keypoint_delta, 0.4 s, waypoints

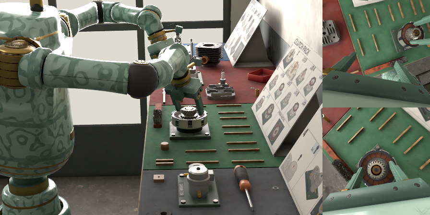R 75 570 1634, 23 90 37, 85 1 -53, 72. L 26 505 1833, 36 91 -22, -51 0 -86, 110. Base. Camera 1499, -1 33 95, 100 3 0

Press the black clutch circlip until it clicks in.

R500498501485500510516500490 L500500500 B500500500
